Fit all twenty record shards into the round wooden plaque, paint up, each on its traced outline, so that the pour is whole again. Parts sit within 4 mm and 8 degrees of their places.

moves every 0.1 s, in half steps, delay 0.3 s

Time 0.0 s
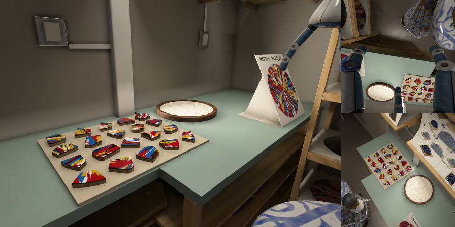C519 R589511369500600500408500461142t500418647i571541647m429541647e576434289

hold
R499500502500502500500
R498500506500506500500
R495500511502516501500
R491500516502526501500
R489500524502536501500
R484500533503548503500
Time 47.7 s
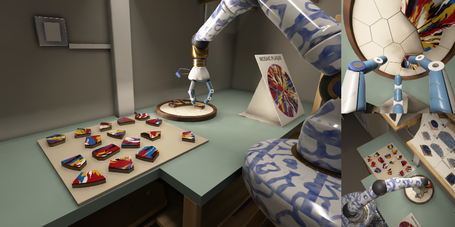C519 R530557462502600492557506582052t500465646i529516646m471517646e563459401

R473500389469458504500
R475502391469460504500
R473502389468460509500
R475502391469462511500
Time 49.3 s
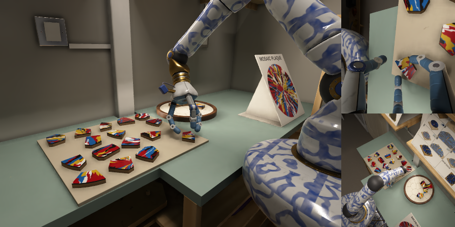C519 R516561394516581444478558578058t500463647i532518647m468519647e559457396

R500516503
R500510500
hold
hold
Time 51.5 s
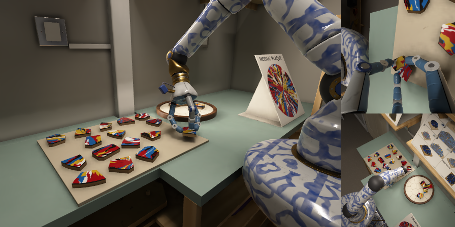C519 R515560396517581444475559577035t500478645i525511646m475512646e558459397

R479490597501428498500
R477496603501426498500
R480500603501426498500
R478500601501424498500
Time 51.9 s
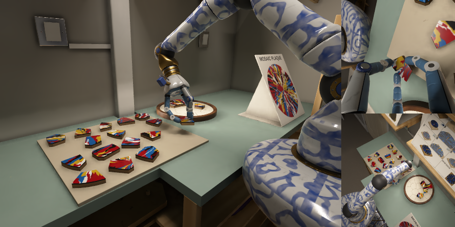C519 R513556412537581454448559562035t500478645i525511646m475512646e549470402

R479500600503424500500
R481502601503424500500
R483500602503424500500
R480500603503422500500
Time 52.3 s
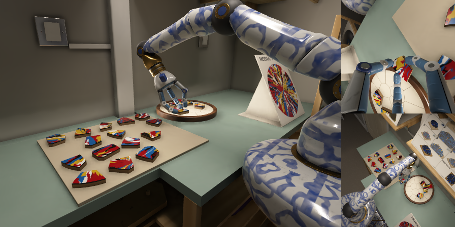C519 R508556436556581481423559524035t500478645i525511646m475512646e538486404

R481500601503424500500
R483502602503424500500
R484502604503424500500
R483502598503426502500
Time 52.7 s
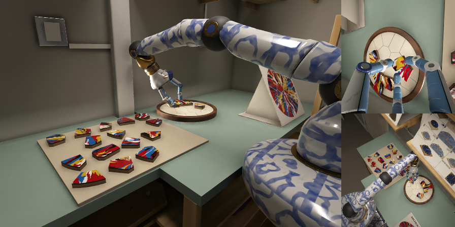C519 R504556459557581514422558478035t500478645i525511646m475512646e535493404

R485506589503434502500
R488508569502448501500
R490508550502462501500
R495504526503480502500
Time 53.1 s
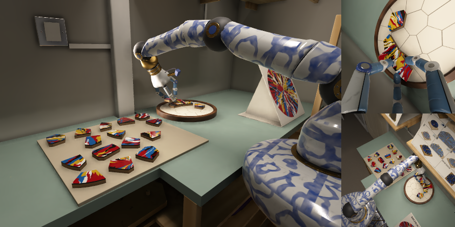C519 R500557481541581541444558441035t500478645i525511646m475512646e539491407

hold
hold
hold
R498508496500508500500
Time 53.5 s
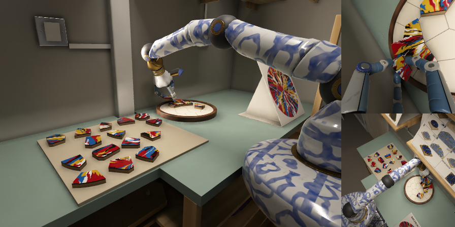C519 R499558491530581550458559431035t500478645i525511646m475512646e542489409

R497516490500514500500
R496514492500510500500
R500506497
R501502498
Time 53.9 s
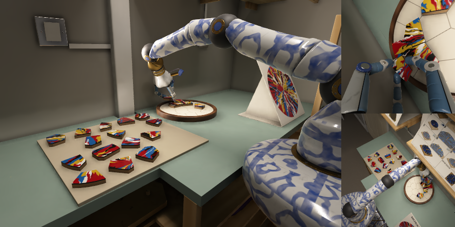C519 R498559490532581549455559432035t500478645i525511646m475512646e540492409

R502502497
hold
hold
hold
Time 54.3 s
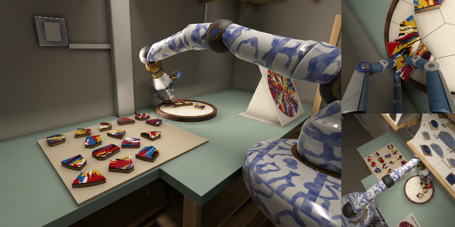C519 R498561489534581548454559434035t500478645i525511646m475512646e540493409

R500498500i493499498
Rt500496500i497501499m503501499
R500498500t500490501i503505500m498504500
Rt500487502i506506501m495506501
Ri506506501m495505501
hold
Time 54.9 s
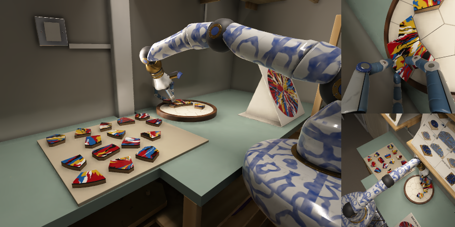C519 R498561489533581548454559434038t500476645i525512646m474513646e540493409

Ri502502500m498501500
hold
R500496500
R500482500
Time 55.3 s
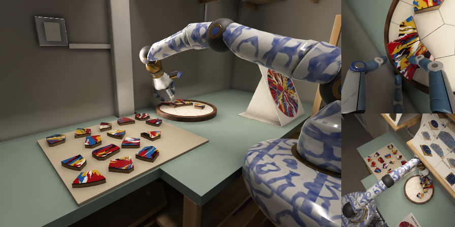C519 R498561489534581548454559434054t500464647i530517647m469518647e540493409

R501474498
R501482498
hold
hold
hold
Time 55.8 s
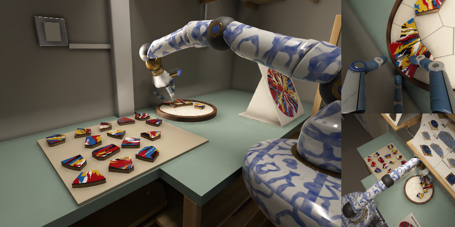C519 R498557489533581548454559434055t500464647i531518647m469518647e540491408

R502500494493488492500t500496500i503502500m497502500
R504498485485474486500i504502500m496502500e514484505
R507496478480460480500
R509498472475452476500
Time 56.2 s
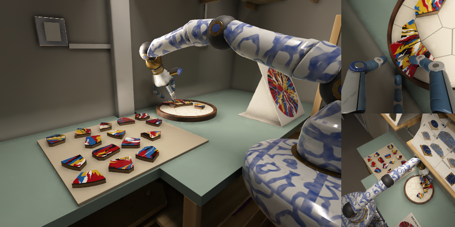C519 R499557488534581548458558431056t500464647i531518647m469518647e540490408

R507498475479456479500
R505498484485470486500
R503500492492486494500
R501500496497496498500
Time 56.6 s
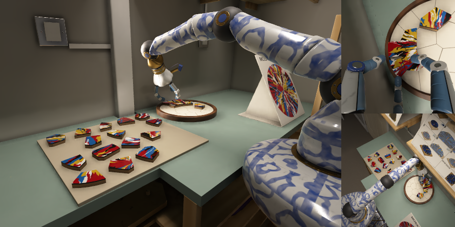C519 R500557483532583546492550414063t500461647i535520647m465520647e545483408

hold
R500498500
R500502500
R500518500
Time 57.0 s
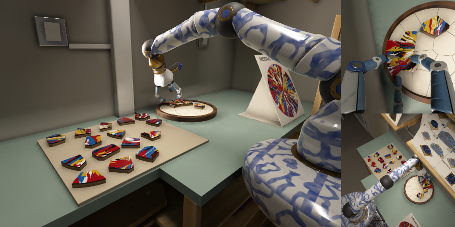C519 R500557482531584545500547412063t500461647i535520647m465520647e545482408

R500530503
R501522506
R502508507
R504500508
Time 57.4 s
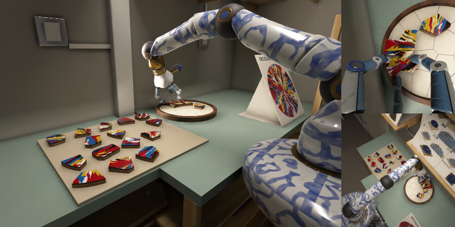C519 R500560482532584545499547412063t500461647i535520647m465520647e545484409

R504498508
hold
R500496500
R498478499
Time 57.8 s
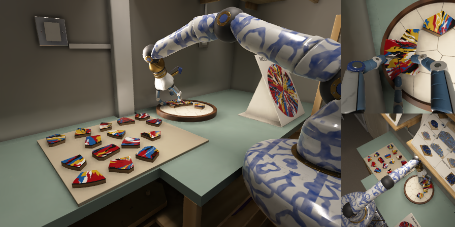C519 R501561484531584545499547412063t500461647i535520647m465520647e545485410

R500462497
R501472498
hold
hold
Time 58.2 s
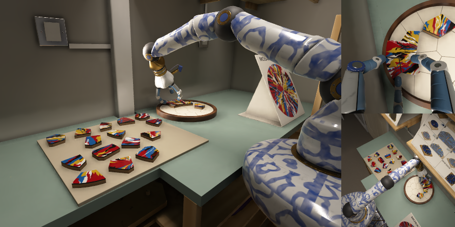C519 R501557484531584545499547412063t500461647i535520647m465520647e545483409

hold
R497488478500512507500t500503500i498499500m502499500
R492480451500524517500t500503499i497498499m503498499
R488478423501536526500t500507498i492496498m508496498
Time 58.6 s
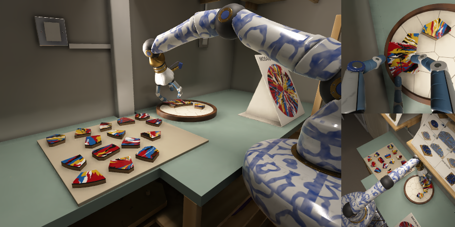C519 R501556484531584545499547412063t500461647i535520647m465520647e546483409

R485482404500548533500t500501500i499500500m501500500
R484488392498558536500t500504500i496498500m504498500
R483494387496562535500t500498501i502501501m498501501e521450469
R483498384495564534500
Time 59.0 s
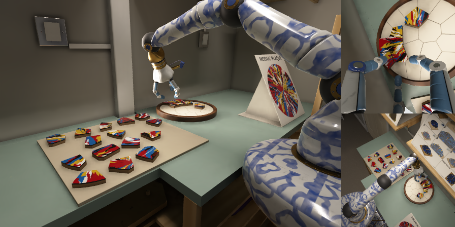C519 R498552468526589538467545417052t500466646i530517645m470517645e549471403

R481498383491564531500
R481498383490566530500
R483500384489566527500
R483502384486566525500
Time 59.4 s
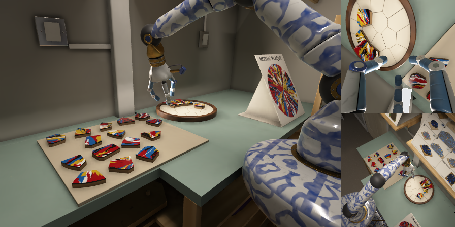C519 R494551442517595525423529443056t500464647i531518646m469518646e553460395

R483506384483566522500
R482522391484564518500
R484538402485558516500
R488550423486544512500
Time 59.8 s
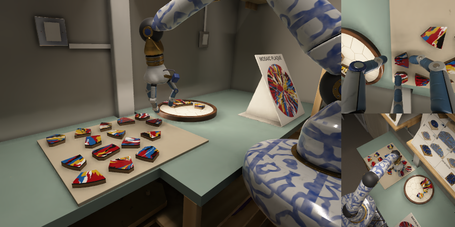C519 R490552416507599511401508487056t500464647i531518646m469518646e555453386

R493552447490530507500
R496534472495516504500
hold
hold
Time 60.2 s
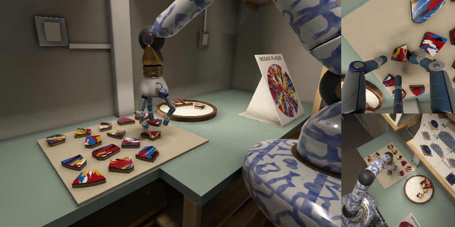C519 R487562398501600501402500521056t500464647i531518646m469518646e553452382

hold
R498510499497502500500
R500520497
R501520498
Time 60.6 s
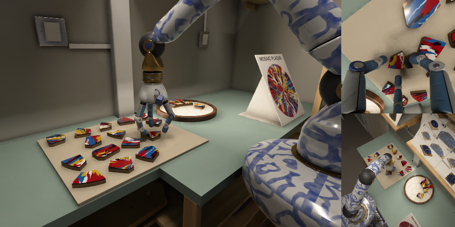C519 R487563397500600500403500523056t500464647i531518646m469518646e552453383

R501514498
R500508500
hold
hold
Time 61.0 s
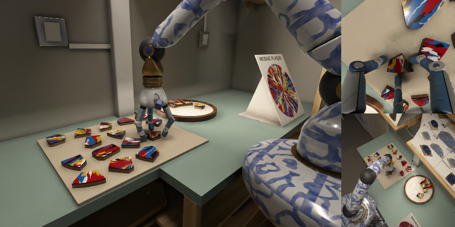C519 R487567397500600499403500524056t500464647i531518646m469518646e551454384

hold
Rt500505500i496498500m504498500
hold
Rt500505500i496498500m504498500
Rt500505500i496498500m504498500
Rt500505500i496498500m504498500
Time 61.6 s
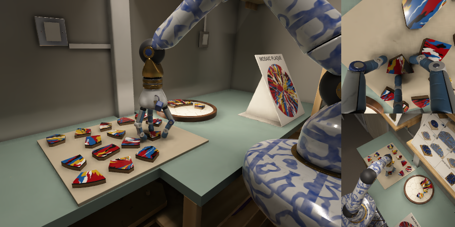C519 R487568397500600499403500524052t500466647i530518646m470517646e551454384

Rt500505500i496498500m504497500
Rt500502499i499499499m502499499
Rt500505498i494496498m506496498
Rt500506497i493496497m507496497
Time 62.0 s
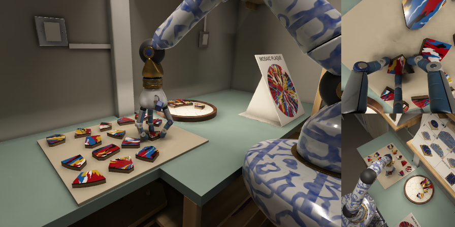C519 R487567397500600499403500524044t500471647i526516646m474516647e551454384

hold
R500492500t500505498i494496498
R500476500
R502470504
R502476514500496500500
R502480537500486500500
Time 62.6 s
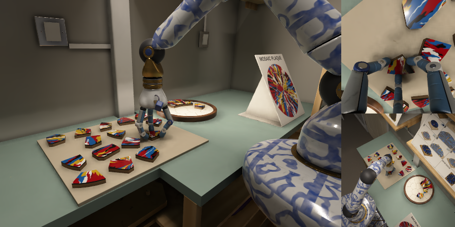C519 R487566397500600499403500524042t500472646i526515646m475515646e552453383

R506478562500474500500
R508480586500464500500
R509488604500458500500
R508494612500454500500
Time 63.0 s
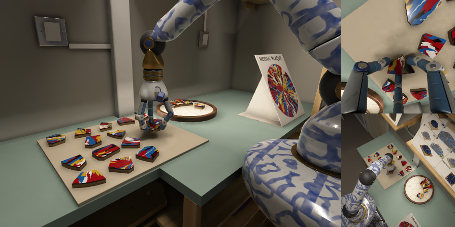C519 R488561403500600499401500517042t500472646i526515646m475515646e554453386

R509498614500452500500
R509498617502452501500
R509500617503452500500
R510500616503452500500
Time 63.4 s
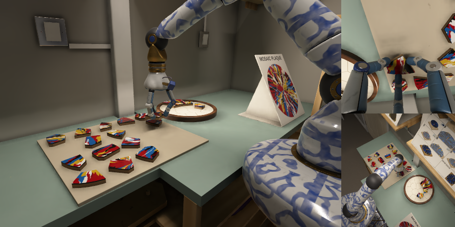C519 R489558426500600498401500483042t500472646i526515646m475515646e557461398

R509502614502452501500
R508504612502454501500
R506506605502458501500i493497498m505495498
R505508589503464500500
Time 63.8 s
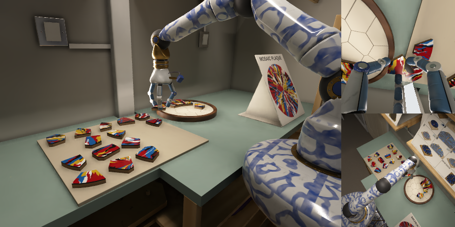C519 R491558452500600499414500449042t500472646i526515646m475515646e556474411

R503510565503472500500
R501508538503484500500
R498504516503494500500
hold
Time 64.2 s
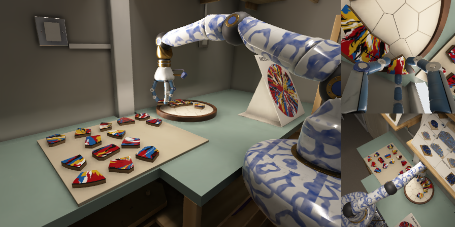C519 R493560473501600498433499425042t500472646i525515646m474515646e550494417

hold
R498500499502500501500
Rt500505499i494496498m507497498
hold
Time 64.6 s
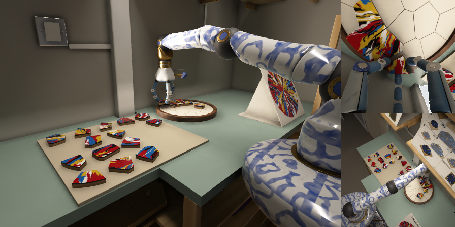C519 R493560477501600499437500422042t500472646i525515646m474515646e548498417

R500498500
hold
hold
R502504501500502500500
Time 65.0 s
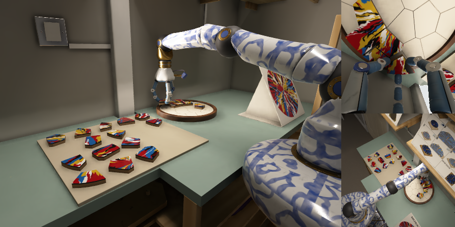C519 R493561477500600500437500422042t500472647i525515646m474515646e549497417

R504508501
R503510500
R500508500
R502506501498500499500
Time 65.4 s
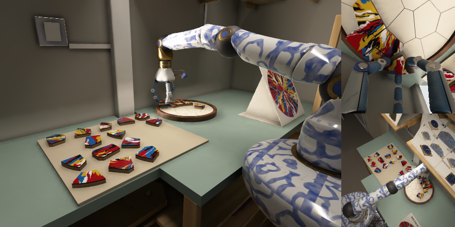C519 R494562477500600500437500423042t500472647i525515646m474515646e549496418

R504500501
hold
R502500501
hold
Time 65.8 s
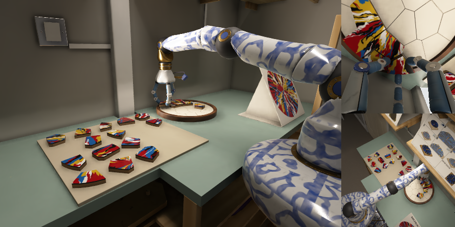C519 R494563477501600499437500423042t500472647i525515646m474515646e549497418

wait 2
Rt500504499i495498499m505497499
Rt500501500i498499500m502499500
Rt500499500i501500500m499500500
Rt500499500i501500500m499501500
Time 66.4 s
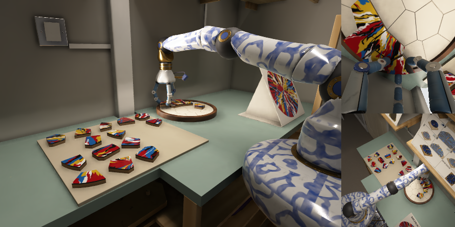C519 R494563477501600499437500423042t500472647i525515646m474515646e549498418

Rt500498500i502501500m498501500
Rt500497500i502501500m498501500
Rt500495500i503502500m497501500
Ri502501500m498501500
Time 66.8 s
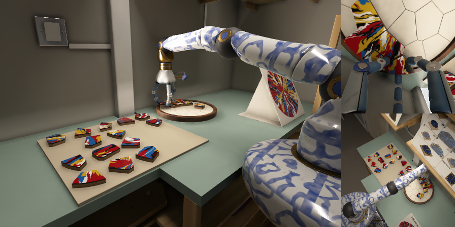C519 R494563477501600499437500423045t500470647i527516647m473516647e549498418

hold
hold
R500496500
R500484500
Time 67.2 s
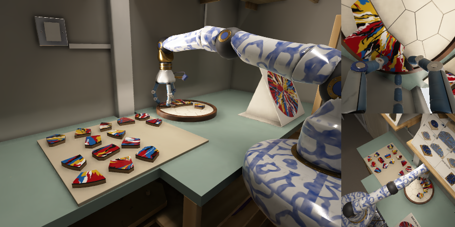C519 R494563477501600499437500423052t500465647i529517647m470517647e549498418

R500472500i501500500
R501480498
hold
R500498500
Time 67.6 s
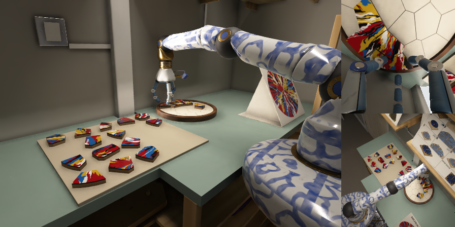C519 R494560477501600499437500423053t500465647i530517647m470517647e549497417

hold
hold
R499490479500502500500t500498500i502501500m498501500
R496482452500506500500t500495500i505503500m495503500
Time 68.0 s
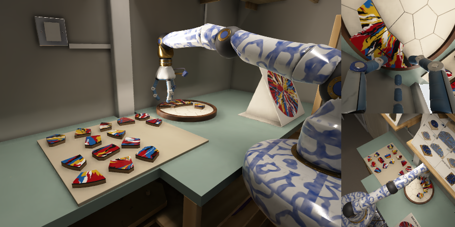C519 R494559477501600499437500423053t500465647i530517647m470517647e549497417

R495478424502508501500i504503500e545402484
R493482404500510500500e543406473
R494488392500512500500
R493494384500514500500
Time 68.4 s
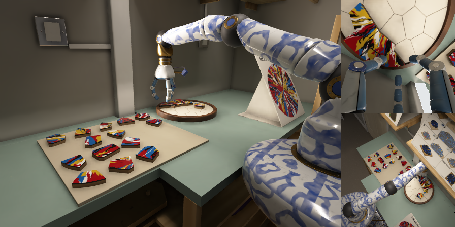C519 R493556467501600500434500425061t500461647i534519647m467519647e555482415

R491498383497514500500
R490498384497512500500
R491498386497512500500
R491500383497514500500
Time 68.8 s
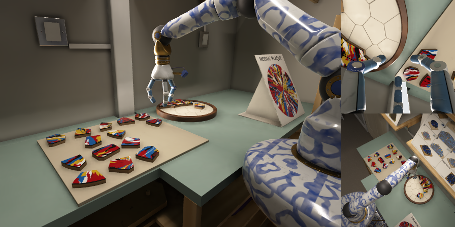C519 R492554442500600501426501432064t500460647i534520647m465520647e560465406

R490500384498514499500
R490498384498512499500
R490498384497512500500
R491500386497512500500
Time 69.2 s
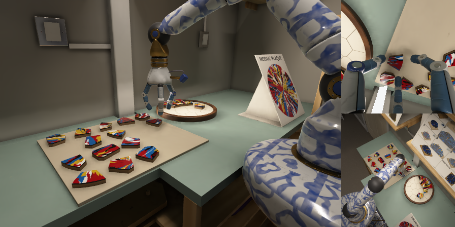C519 R490554417500600501420500440064t500460647i534520647m465520647e560455394

R491502386500512500500
R490504387500512500500
R491514393498512499500
R493528404498512499500
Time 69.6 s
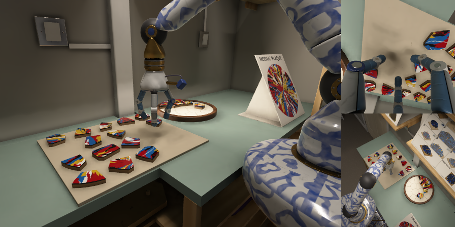C519 R488555391500600501414500448064t500460647i534520647m465520647e558449383

R496536426499508502500
R497536448499506502500
R498522473
hold
